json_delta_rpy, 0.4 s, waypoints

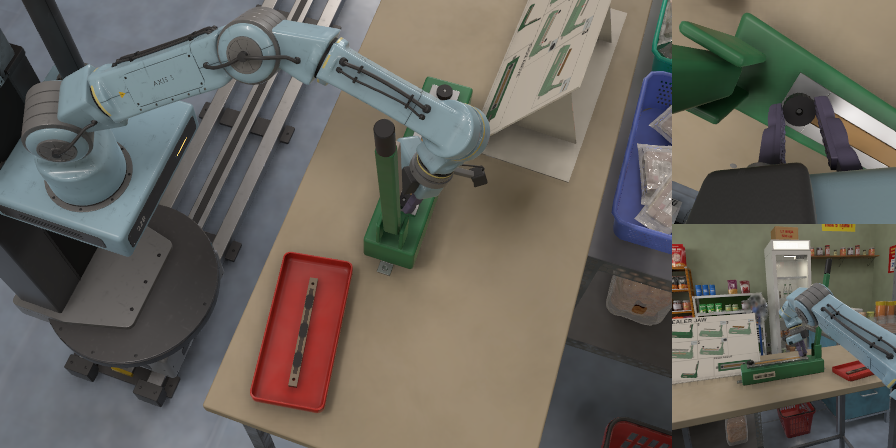R 671 63 92, -26 -22 -94, -67 74 1, 27. Base. Camera 823 -599 1329, -18 42 -89, 94 34 -3

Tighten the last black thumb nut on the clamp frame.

{"arm": {"position": {"x": -0.9, "y": -7.3, "z": -1.0}, "rotation": {"roll": -0.2, "pitch": -0.2, "yaw": -17.9}, "grip": 0.58}, "base": {"forward": 0.0, "left": 0.1, "turn_left": 0.0}}
